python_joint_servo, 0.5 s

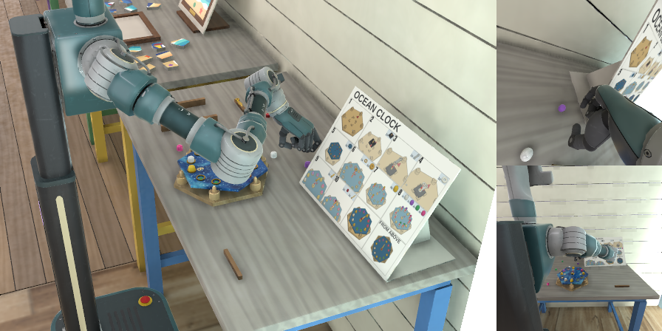R joints 57 43 -68 110 30 -102 95, 542 -175 61, -1 -1 -100, 77 -64 0, 21, tips 17 22 106, 17 72 108, 7 43 74, -10 40 66, -22 39 60. Torso joints 732. Base. Camera -152 -1587 1049, 30 78 -55, 93 -36 0
arm.servo_j([0.986, 0.758, -1.195, 1.923, 0.520, -1.773, 1.659])
arm.gripper.move(0.021)
arm.move_thumb(0.017, 0.022, 0.106)
arm.move_index(0.017, 0.072, 0.108)
arm.move_middle(0.007, 0.043, 0.074)
arm.move_ring(-0.010, 0.040, 0.066)
arm.move_little(-0.022, 0.039, 0.060)
torso.move(0.732)
base.move(0.000, 0.000, 0.000)

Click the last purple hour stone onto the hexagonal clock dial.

arm.servo_j([1.002, 0.589, -1.186, 1.679, 0.494, -1.903, 1.852])
arm.move_little(-0.021, 0.039, 0.060)
